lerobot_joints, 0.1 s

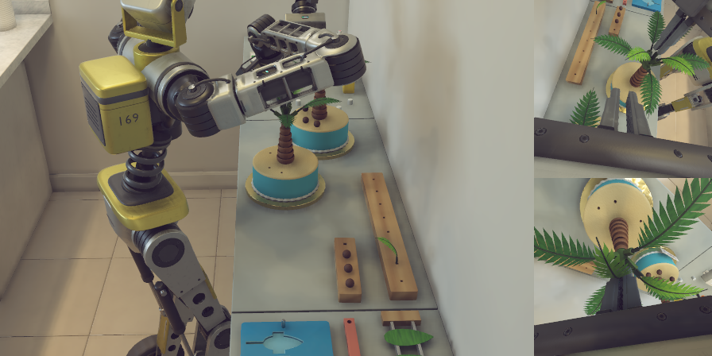R joints 110 26 -94 126 -91 81 -96, 351 -28 278, 30 10 -95, -29 96 1, 3. L joints 113 28 -119 69 -19 80 88, 483 70 328, -32 -63 -71, -88 47 -2, 11. Torso joints 453. Base. Camera -409 -1335 1001, 40 74 -54, 87 -48 -1
{"right_j1.pos": 110.1, "right_j2.pos": 26.1, "right_j3.pos": -93.7, "right_j4.pos": 125.8, "right_j5.pos": -90.7, "right_j6.pos": 81.0, "right_j7.pos": -96.5, "right_grip.pos": 3, "left_j1.pos": 113.5, "left_j2.pos": 27.9, "left_j3.pos": -118.6, "left_j4.pos": 69.1, "left_j5.pos": -19.2, "left_j6.pos": 79.7, "left_j7.pos": 88.0, "left_grip.pos": 10, "t1.pos": 453.4, "forward.pos": 0.0, "left.pos": 0.0, "turn_left.pos": 0.0}

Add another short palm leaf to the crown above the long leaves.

{"right_j1.pos": 109.4, "right_j2.pos": 26.0, "right_j3.pos": -94.4, "right_j4.pos": 125.6, "right_j5.pos": -91.8, "right_j6.pos": 80.6, "right_j7.pos": -96.5, "right_grip.pos": 6, "left_j1.pos": 113.5, "left_j2.pos": 27.9, "left_j3.pos": -118.6, "left_j4.pos": 69.1, "left_j5.pos": -19.2, "left_j6.pos": 79.7, "left_j7.pos": 88.0, "left_grip.pos": 10, "t1.pos": 453.4, "forward.pos": -0.1, "left.pos": 0.0, "turn_left.pos": 0.0}
